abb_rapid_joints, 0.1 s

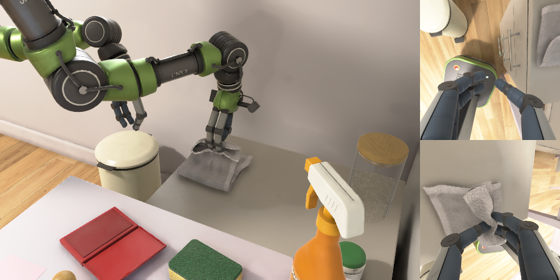R joints 4 12 82 6 -85 148, 503 -271 86, -42 -22 -88, -77 -42 48, 0, tips 0 -5 140, 12 10 145, -12 9 145. L joints -43 -4 105 22 -67 144, 356 -89 113, 0 0 -100, 24 -97 0, 16, tips 0 17 146, 12 -16 147, -12 -16 146. Torso joints 546. Camera 21 -938 639, 47 69 -55, 82 -57 0
T_ROB_R: MoveAbsJ [3.7,12.4,81.9,6.4,-84.6,147.7], vmax, fine, tool0;
T_ROB_R: g_MoveTo 0.0;
T_ROB_R: Set_thumb [0.0,-5.1,140.5];
T_ROB_R: Set_index [11.5,10.3,145.4];
T_ROB_R: Set_middle [-11.5,8.7,144.6];
T_ROB_L: MoveAbsJ [-43.3,-4.5,105.1,22.1,-66.8,144.4], vmax, fine, tool0;
T_ROB_L: g_MoveTo 16.4;
T_ROB_L: Set_thumb [0.0,17.1,145.7];
T_ROB_L: Set_index [11.5,-16.3,146.8];
T_ROB_L: Set_middle [-11.5,-16.4,146.4];
Set_torso [545.8];

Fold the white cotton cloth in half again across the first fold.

T_ROB_R: MoveAbsJ [2.6,15.0,73.2,8.0,-75.7,147.7], vmax, fine, tool0;
T_ROB_R: Set_thumb [0.0,15.7,127.7];
T_ROB_R: Set_index [11.5,-12.0,133.6];
T_ROB_R: Set_middle [-11.5,-12.4,133.7];
T_ROB_L: g_MoveTo 16.7;
T_ROB_L: Set_thumb [0.0,17.3,145.8];
T_ROB_L: Set_index [11.5,-15.9,146.7];
T_ROB_L: Set_middle [-11.5,-16.5,146.3];
